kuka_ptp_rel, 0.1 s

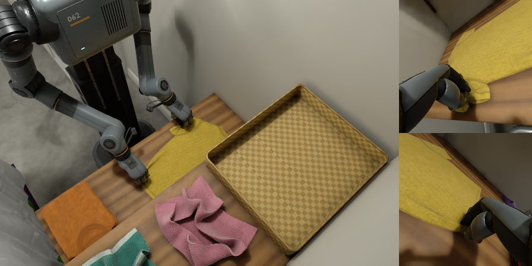R joints -22 12 -37 90 -33 -35 48, 370 -111 796, 1 0 -100, 100 8 1, 0, tips 17 43 121, 24 57 124, 6 57 123, -13 55 121. L joints -37 13 -36 94 -56 -45 86, 279 166 796, 0 1 -100, -90 -43 0, 0, tips 17 -45 119, 24 -58 123, 6 -58 123, -13 -56 121. Torso joints 860. Base. Camera 875 -259 2010, -37 33 -87, 64 77 2

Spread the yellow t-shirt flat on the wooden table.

R: SET_thumb({thumb_x 0.4, thumb_y 1.5, thumb_z -0.4})
R: SET_middle({middle_x 0.0, middle_y -1.0, middle_z -0.4})
L: SET_thumb({thumb_x -0.1, thumb_y -1.5, thumb_z -1.4})
L: SET_index({index_x 0.0, index_y 1.3, index_z -0.6})
L: SET_middle({middle_x 0.0, middle_y 2.1, middle_z -0.4})
L: SET_ring({ring_x 0.1, ring_y 1.1, ring_z 0.0})
